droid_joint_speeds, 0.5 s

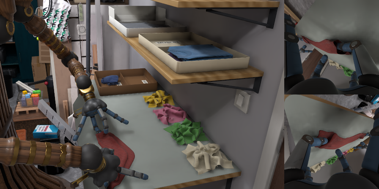R joints 105 73 -121 108 107 -49 -77, 454 -434 838, 27 61 -74, 30 68 67, 46, tips 0 -32 178, 145 0 158, 0 33 179, -145 0 158. L joints 52 45 -122 122 22 -49 20, 454 -143 840, 28 -67 -69, -27 64 -72, 47, tips 0 32 179, 142 0 161, 0 -34 179, -142 0 161. Torso joints 400. Camera 379 -1275 1552, 21 89 -41, 98 -22 3

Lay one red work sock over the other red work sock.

[0.05, 0.03, 0.02, -0.01, 0.05, -0.05, -0.06, 0.77, 0.000, 0.003, 0.000, 0.000, 0.000, 0.000, 0.000, 0.000, 0.000, 0.000, 0.000, 0.000, 0.15, 0.08, -0.12, 0.11, -0.01, 0.03, 0.01, 0.78, 0.000, -0.003, 0.000, 0.003, 0.000, -0.002, 0.000, 0.000, 0.000, -0.003, 0.000, -0.001, 0.000]
